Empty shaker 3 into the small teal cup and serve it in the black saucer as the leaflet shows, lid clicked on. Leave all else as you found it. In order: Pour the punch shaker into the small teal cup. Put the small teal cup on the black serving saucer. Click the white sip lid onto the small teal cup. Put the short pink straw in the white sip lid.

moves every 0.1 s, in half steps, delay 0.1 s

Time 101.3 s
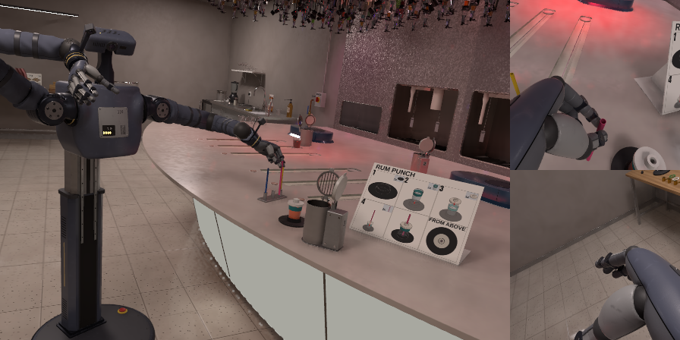C513 R397524541582556488482507402096t515488623i521606624m504606625r487607622l472604602e285499551 L537592677553571453434500425000t515462624i516444625m506456566r490459559l479460554e453564749

L540474437500504500500e535590418
L551466427
L561458425500502500500
L564456426500504500500
L559466430499504498500
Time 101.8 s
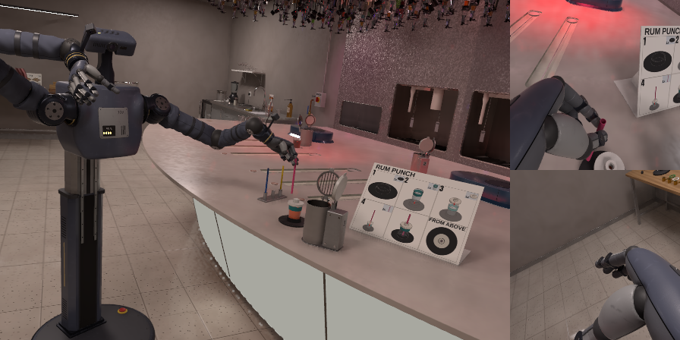C513 R397524541582556488482506402096t515488623i521606624m504606625r487607622l472604602e285499551 L551584659551571452432500427000t515462624i516444625m506456566r490459559l479460554e464581728

L537486445499504498500
L498512473
L475526497499502498500
L481518505
hold
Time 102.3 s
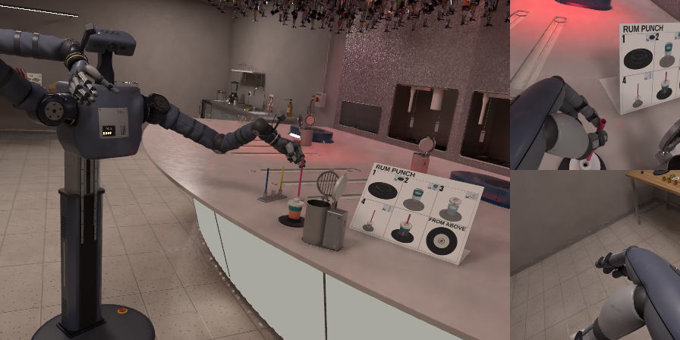C513 R397524541582556488482507402096t515488623i521606624m504606625r487607622l472604602e285499551 L554585650550571451429500429000t515462624i516444625m506456566r490459559l479460554e468583715

hold
hold
hold
L499506503496500501500e498496507
L498512505495500504500
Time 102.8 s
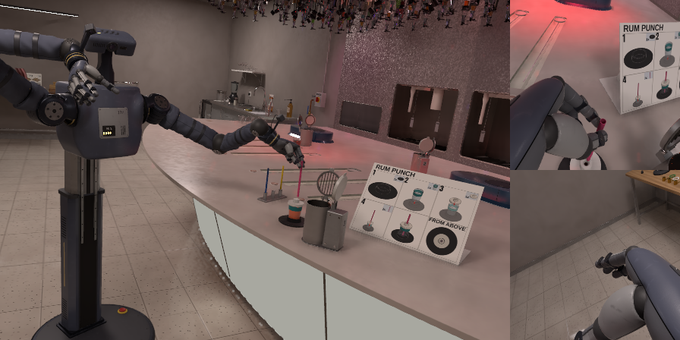C513 R397524541582556488482507402096t515488623i521606624m504606625r487607622l472604602e285499551 L554585650550571450429500429000t515462624i516444625m506456566r490459559l479460554e468583716

L497516503
L500516500
L500516500
L500516500
hold
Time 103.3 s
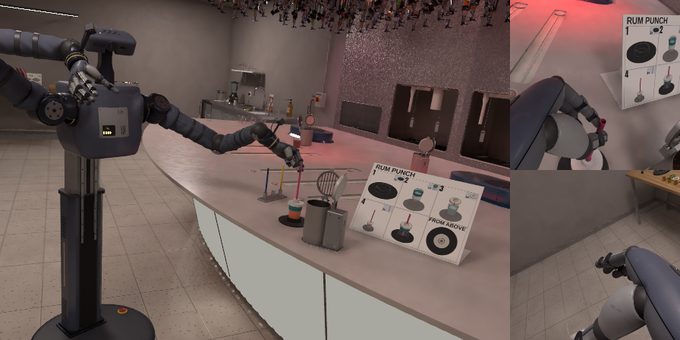C513 R397524541582556488482507402096t515488623i521606624m504606625r487607622l472604602e285499551 L553589650549571449429498429000t515462624i516444625m506456566r490459559l479460554e467584717

hold
L500500500
hold
L500504500
L500520500
